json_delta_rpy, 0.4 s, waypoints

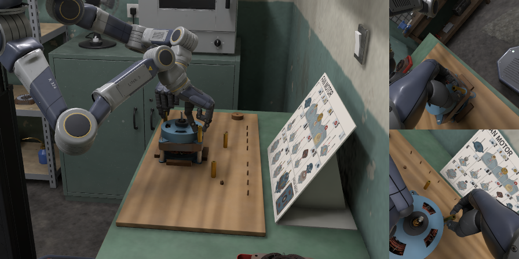R 546 -54 127, 0 0 -100, 97 23 0, 3, tips 15 35 124, 17 60 126, 6 45 63, -10 42 56, -22 42 51. L 430 52 126, 0 0 -100, 28 96 0, 3, tips 16 -34 124, 16 -59 125, 7 -45 62, -10 -41 57, -22 -42 52. Base. Camera 635 -1278 643, -8 92 -39, 100 9 2

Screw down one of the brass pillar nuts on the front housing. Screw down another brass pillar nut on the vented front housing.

{"right": {"position": {"x": -0.3, "y": -0.3, "z": -0.4}, "rotation": {"roll": -0.1, "pitch": 0.2, "yaw": 31.6}, "grip": 0.08, "thumb": {"thumb_x": -0.1, "thumb_y": -3.8, "thumb_z": -0.1}, "index": {"index_x": -0.9, "index_y": 2.8, "index_z": -0.1}, "middle": {"middle_x": 0.0, "middle_y": -2.0, "middle_z": 3.0}, "ring": {"ring_x": 0.0, "ring_y": -2.0, "ring_z": 3.0}, "little": {"little_x": 0.0, "little_y": 0.0, "little_z": 2.0}}, "left": {"position": {"x": -0.7, "y": -0.4, "z": -0.6}, "rotation": {"roll": 0.6, "pitch": -0.1, "yaw": 31.0}, "grip": 0.06, "thumb": {"thumb_x": -0.1, "thumb_y": 2.1, "thumb_z": 0.0}, "index": {"index_x": -0.1, "index_y": -2.1, "index_z": -0.1}, "middle": {"middle_x": 0.0, "middle_y": 0.0, "middle_z": 2.0}, "ring": {"ring_x": 0.0, "ring_y": 0.1, "ring_z": 1.2}, "little": {"little_x": 1.0, "little_y": 0.0, "little_z": 1.2}}, "base": {"forward": 0.1, "left": -0.1, "turn_left": 0.0}}
